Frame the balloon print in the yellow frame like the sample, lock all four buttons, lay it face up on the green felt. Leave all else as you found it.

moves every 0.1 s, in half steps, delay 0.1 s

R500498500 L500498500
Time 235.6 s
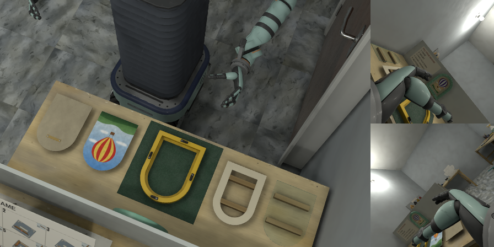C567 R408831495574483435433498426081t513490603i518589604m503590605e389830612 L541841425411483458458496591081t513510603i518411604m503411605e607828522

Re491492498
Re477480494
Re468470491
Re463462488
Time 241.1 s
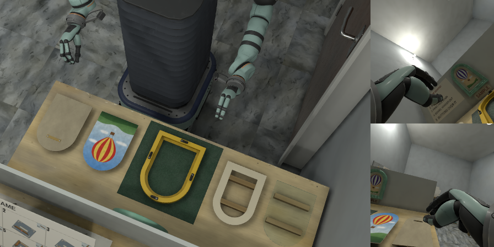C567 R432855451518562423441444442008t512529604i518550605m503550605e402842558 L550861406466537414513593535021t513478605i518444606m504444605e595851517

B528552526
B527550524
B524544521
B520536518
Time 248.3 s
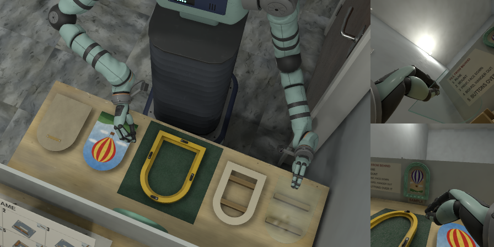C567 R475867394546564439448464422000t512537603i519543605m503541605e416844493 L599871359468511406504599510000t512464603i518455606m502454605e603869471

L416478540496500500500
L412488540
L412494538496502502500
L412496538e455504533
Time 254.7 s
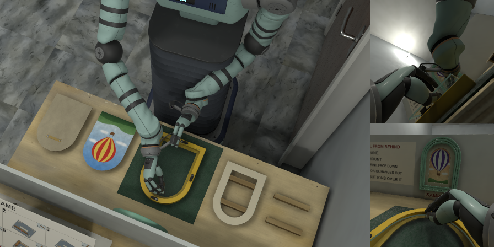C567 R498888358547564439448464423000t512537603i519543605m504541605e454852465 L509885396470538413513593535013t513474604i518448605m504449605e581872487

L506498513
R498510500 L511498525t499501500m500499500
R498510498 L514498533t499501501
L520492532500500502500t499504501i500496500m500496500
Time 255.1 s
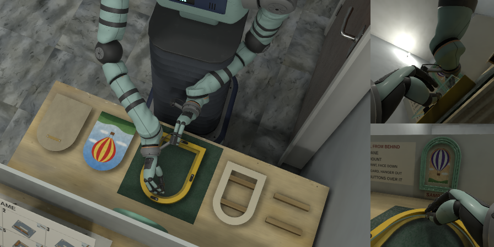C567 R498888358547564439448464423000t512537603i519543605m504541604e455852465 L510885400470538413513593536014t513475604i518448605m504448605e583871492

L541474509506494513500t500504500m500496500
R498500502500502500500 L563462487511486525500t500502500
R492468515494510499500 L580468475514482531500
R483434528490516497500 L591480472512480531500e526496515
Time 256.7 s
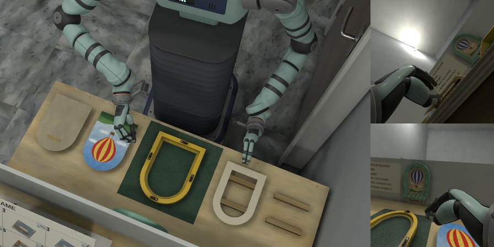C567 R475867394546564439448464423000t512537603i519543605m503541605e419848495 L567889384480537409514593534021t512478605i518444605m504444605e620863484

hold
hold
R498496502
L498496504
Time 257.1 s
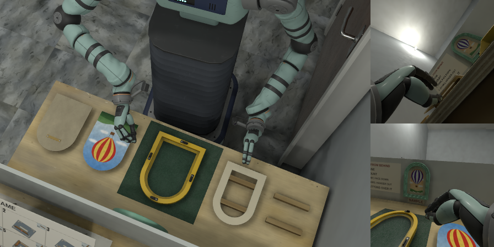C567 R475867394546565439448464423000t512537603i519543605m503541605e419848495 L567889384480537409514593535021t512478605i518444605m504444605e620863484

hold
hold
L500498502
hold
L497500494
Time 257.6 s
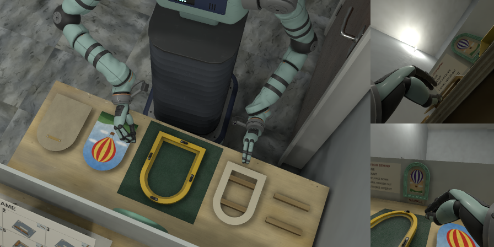C567 R475867394546565439448464423000t512537603i519543605m503541605e418848495 L567889384480537409514593535021t512478605i518444605m504444605e620863484

L492502481500500498500
L487504473
R500498502 L487502471
L489500477t500494500i500506500m500504500
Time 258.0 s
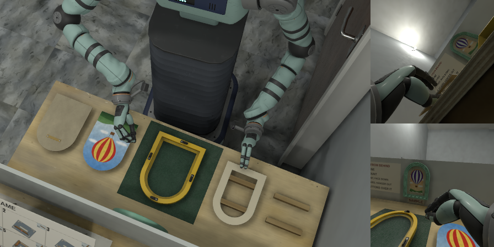C567 R475867394546565439448464423000t512537603i519543605m503541605e419848495 L565890378480537409515593534020t512476604i518444605m504444605e617865479

L494498487
L497496494t500495500i500506500m500505500
L498496496t500495500i500506500m500505500
Lt500496500i500506500m500505500
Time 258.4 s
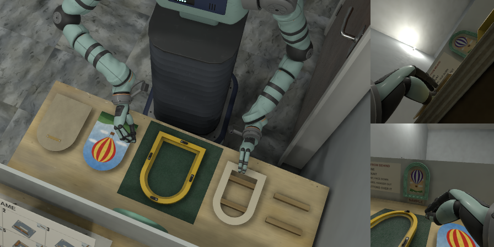C567 R475867394546565439448464423000t512537603i519543605m503541605e419848495 L564890376480537409515593535008t512471605i518451606m504449605e616865477

Lt500496500i500507500m500505500
Lt500495500m499505500
Lt500500499i500502499m499505500
Lt500497499i500504499m499500500
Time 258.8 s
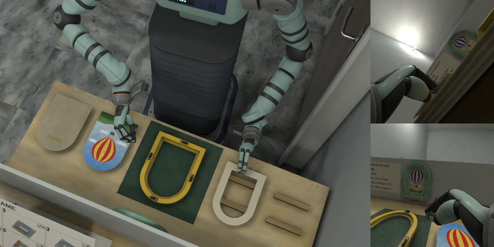C567 R475867394546565439448464423000t512537603i519543605m503541605e418848495 L564890376480537409515593534002t512469605i518455606m503455605e616865477

L500482502492500503500t502481492i499514494m501504497
Rt501502499 L500454502479500508500t504468483i497523488m501508494
L500434500469500514500t506462476i496527484m501511493
L500424498467500514500
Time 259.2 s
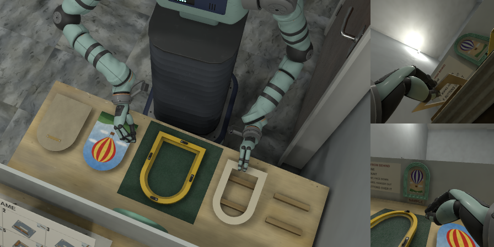C567 R475867394546565439448464423000t512536603i519543605m503541605e419848495 L563881376479523405509597521000t512466604i519458605m503455604e616865476

L484426504473500511500m501512493
L458438517485500506500t507466478i497526484m500514492
L433454528492500503500e467514510
L419474535
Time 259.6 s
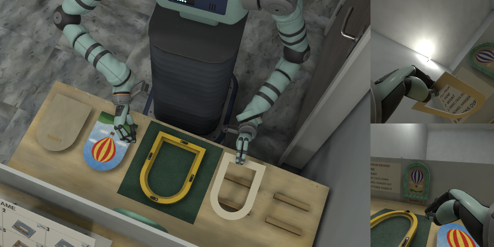C567 R475867394546565439448464423000t512536603i519543605m503541605e419848495 L555868378478509403504600508000t511464603i518457605m505454605e612867476

L414490538496500502500
L412498538t509467479m498515491
L411502536496502500500
R500496502 L412504538494502501500
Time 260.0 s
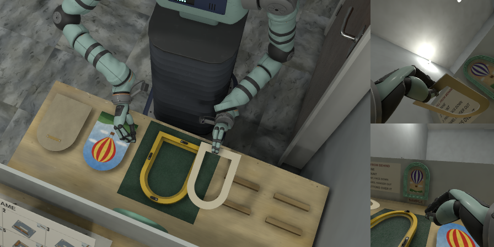C567 R475867394546565439448464423000t512536603i519543605m503541605e419848495 L535867386478506403503600506000t511464603i518458605m505454605e598871479

L412506538
L411508536496500502500
L417508533e439500493
L427506530498502500500t510467479m499516490
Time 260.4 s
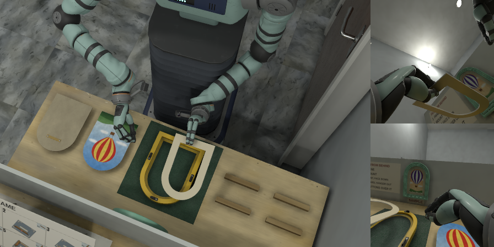C567 R475867394546564439448464423000t512536603i519543605m503541605e418848495 L515869394478503402501600503000t511464603i518458605m505454605e583872479

L448504522498502500500
L479500510
hold
hold
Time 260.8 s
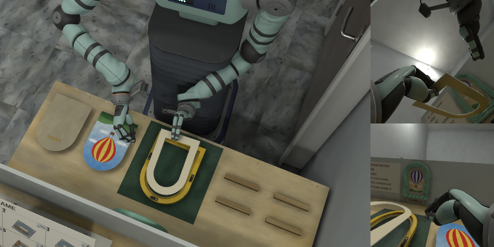C567 R475867394546564439448464423000t512536603i519543605m503541605e418848495 L508870397478502403501600502000t511464603i518458605m504454605e578871479

Ri500498499
hold
hold
L504498500
Ri499498500 Lt511467478
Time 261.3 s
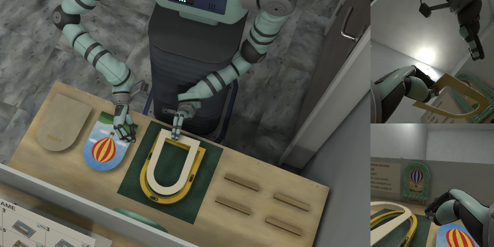C567 R475867394546564439448464423000t512536603i519543605m503541605e418848495 L509870397478502403501600502000t511464603i518458605m504454605e578871479

hold
hold
R519502468 L500500498505498506500e497500492
R535510434 L497504494511498513500e492500487
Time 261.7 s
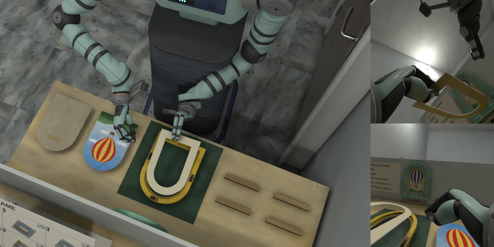C567 R476867391546564439448464423000t512536603i518543606m503541605e420849492 L508870397478503402500600503000t511464603i518458605m504454605e578871478

R541514421 L499508492514498515500e492498487
R542516423500498500500 L500510496511496513500t511467479m500517489e494498487
R542518427 L500512500511496513500e494500487
R543522431 L500512502513496513500e497500488
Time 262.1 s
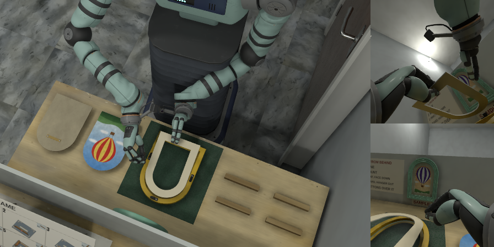C567 R485872374547564439448464422000t512536603i518543606m503541605e432850478 L508874395480511403489599513000t512465603i518458605m504454605e577871475

R545530435 L502512502509498509500
R545538439 L502516502506500503500
R543546449 L502522502516500496500
R538552464 L502528504527498489500e510502517
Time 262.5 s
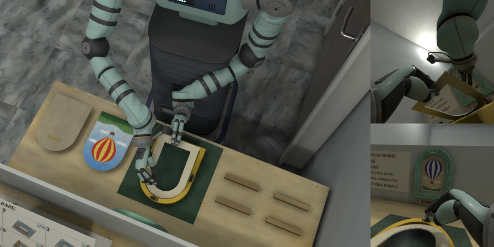C567 R494881360547564439448464422000t512536603i518543606m503541605e448852467 L508878395480519404486597522000t513465603i518457606m504455604e576871476

R524546483 L503532506533500486500m501515491e514502515
R510536499i500498499 L503530506531500486500e510500517
R502518504 L500518504519500492500e504500514
R500510502 Lt511463476i497524485m501513491
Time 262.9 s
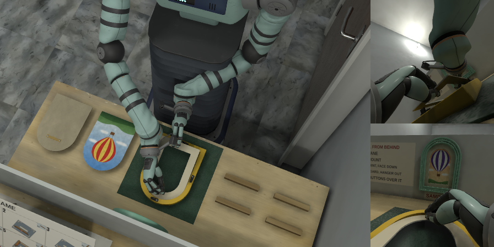C567 R498887358547564439448464422000t512536603i519543605m504542605e456853466 L508885396483539410494591541000t512467604i518459605m503456604e578871479

hold
hold
L502498500504500500500
Lt509463476m500514491
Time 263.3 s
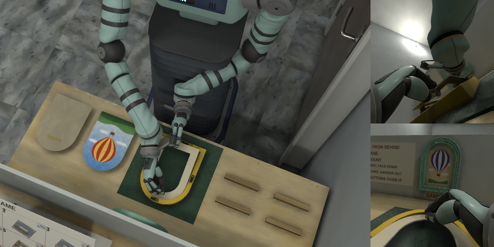C567 R498888358547564439448463423000t512536603i519543605m504541605e456853466 L509885396483540410495591541000t514467604i518458605m505456604e578872479

hold
L504498498502502502500
L506498497500504502500t506479491i498513494m501508496
Lt501500500i500499500m501501500
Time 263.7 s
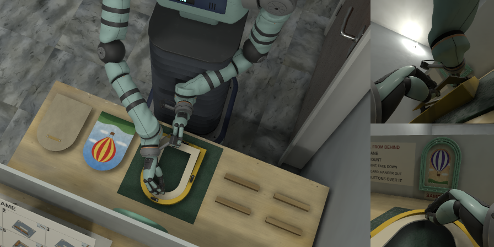C567 R498888358547564439448463423000t512536603i519543605m504541605e456853466 L509885396481540410495591541000t513467604i518458605m504455604e580872479

Lt501501500m501499500
Lt501501500i500498500m500498500
Lt501501500i500498500m500497500
Lt501501499i500497500m500497500
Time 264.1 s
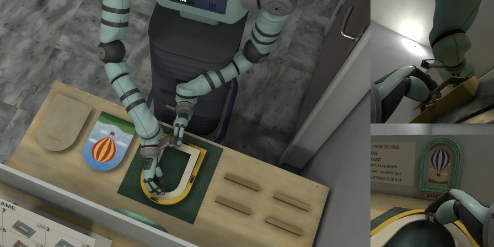C567 R498888358547564439448463423000t512536603i519543605m504541605e456853466 L509885396481540410495591542004t513471605i518456605m504454604e580872479

Lt500504499i500492500m500494501
Lm500496501
Lm499497501
hold
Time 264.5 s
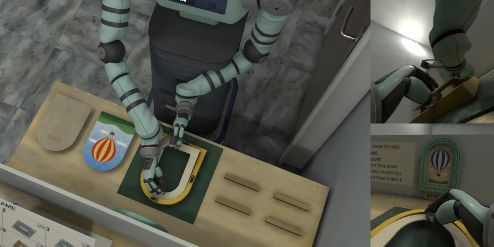C567 R498888358547564439448464423000t512536603i519543605m504541605e456853466 L509885396481540410495591542013t513474604i518449605m504449605e580872479

L503498508t499501500
R498508500 L508498519
R498510500 L513498529
R498510500 L516496534i499499500
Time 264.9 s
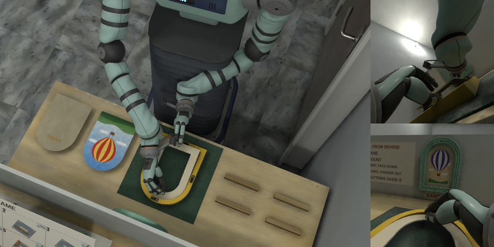C567 R498888358547564439448463423000t512536603i519543605m504541604e456853466 L511885400481540410495591542014t513475604i518448605m503448605e582872482

L517486526i499505500m500505500
L519470508
R493492513498504504500t500501500i500499500m500501501 L523464493i500505500m500505500
R486466538496510515500t500494501i501505501m500507501 L529466487i500506500m500505500
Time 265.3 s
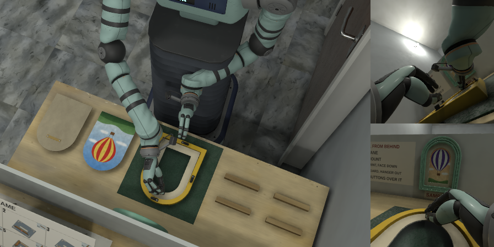C567 R497888359545564438448462423000t512536603i519543606m504541605e455854467 L515880402481541411495591542010t512475604i517453605m503453605e586872487

R481452563493514523500t500487501i500511501m500510500 L531470488i500505500m500505500e530498495
R475460583491516531500t500485500i500513500m500513500 L535472490t501496499i500503498m500501499e535498488
R474474589490520535500t500490500i499509499 L539476488t502482495i499510495m500505497e533498490
R472484590488520538500 L541480485t500496500i500501500m500502500e532498494
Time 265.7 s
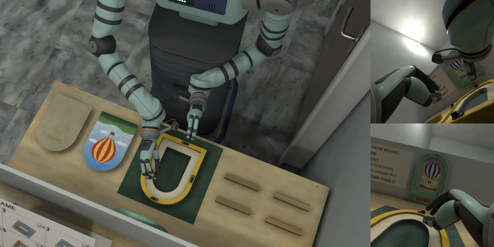C567 R491880374522568430449447433019t512523604i519555606m504554605e447859479 L523875399481541411495591542000t513470603i517460604m503457604e594871486

R472490590488520538500 L540482483t499500501m500501501e530496495
R472494590488522538500m500501500 L540486483t500500502e530494495
R472498588488522538500 L539486486t500498501e530494495
R470502588488522538500t500501501 L537488486t500496500
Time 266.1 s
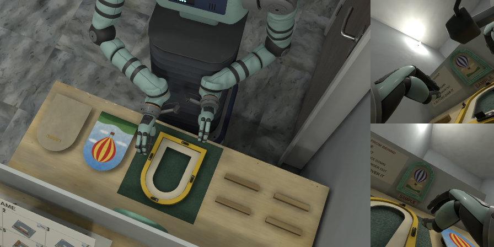C567 R483879393492563423457428445022t512521604i518556605m504556605e447865495 L532872395481540411495591542000t512469605i517458605m503458605e601870485

R470506590488522538500 L529490489t500495500
R470510590488522538500 L514494496t502486495i499509496m500504498
R469516586488522538500 Lt504473486i498519490m501509495
R467522586488522538500 Lt505469482i498522488m501511494
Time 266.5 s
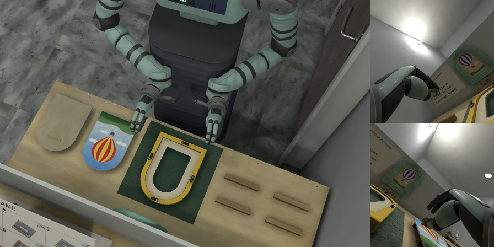C567 R476881412463550422472414458021t512522605i518556605m504556605e449869512 L535871394481540410495591542000t512463604i517459605m504460604e604870484

R470530576490518533500 Lt504479488i499516492m501507496
R474542559493514525500 Lt502489494i499510495m499503498
R480536538496508515500 Lt501498498i500503499m498500500
R492516517499504506500 Lt500502500i500500501m498498501
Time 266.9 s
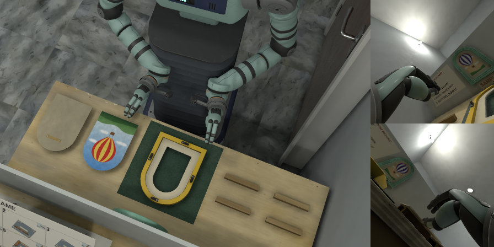C567 R469888426447537424485407465021t512522605i518556605m504556605e451869521 L535871394481540410495591542000t512462602i520460605m503460604e604870484

Lt500503500
hold
R500498500
hold
hold
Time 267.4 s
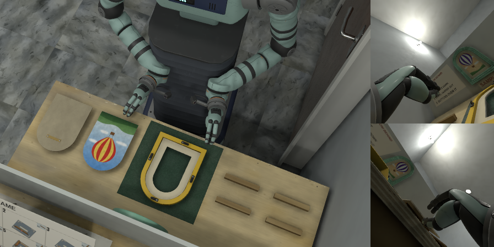C567 R469889426446537424486407465021t512522605i518556605m504556605e452869522 L535871394481540410495591542000t511466603i519459605m503459605e604870484

R500498500 L498496502
Lm500501500
R500498500
hold
Lt501498500
hold
L498494498498502500500
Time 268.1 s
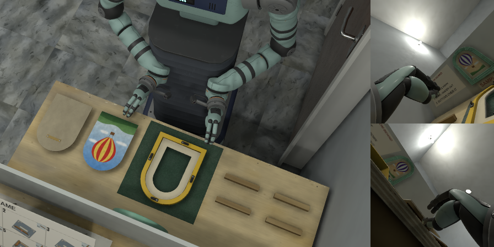C567 R469889426446537424486407465021t512522605i518556605m504556605e452869521 L535871394481540410495591542000t511466603i519459605m503459605e603870484

L493488489496508502500e497500494
L484480480495516507500e493502491
L477470470495524511500e494502483
L472466465495532513500e493502477
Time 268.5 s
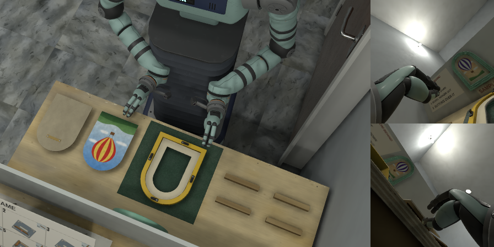C567 R469889426446537424486407465021t512522605i518556605m504556605e452869521 L531867389469536412495592539000t511466603i519459605m503459605e602870482

L469466461499540512500e491502473
L471468459505544511500e490502469
L475474459513546511500e488500465
L483482460523544507500e488498463
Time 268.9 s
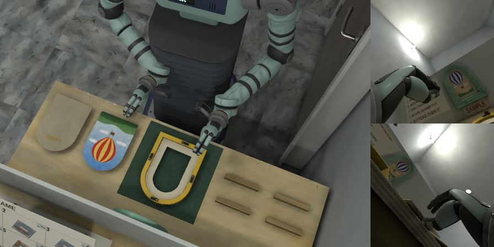C567 R469889426446537424486407465021t512522605i518556605m504556605e452869521 L524861380440535428500590544000t511466603i519459605m503459605e600870475

L494492462533540504500e488498463
L506500467540536502500e486498465
L519510470548528499500e486498467
L525512473550520498500e485496470
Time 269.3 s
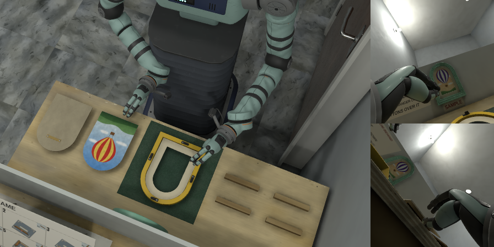C567 R469889426446537424486407465021t512522605i518556605m504556605e452870521 L524862373423551460514573567000t511466603i519459605m503459605e597870467

L532514478550512496500e485496474
L534514484546506497500i500501500e487496477
L535514488540500496500e490498481
L529510491532498494500e492498485
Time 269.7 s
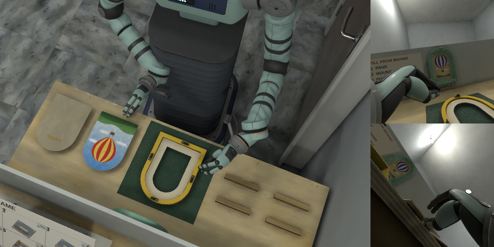C567 R469889426446537424486407465021t512522605i518556605m504556605e452869522 L531866369423562484519546587000t511466603i519459605m503459605e595869462

L520506496522498496500e495498489
L510500499510500499500e497498494
L502496502502500500500
Lt501498500
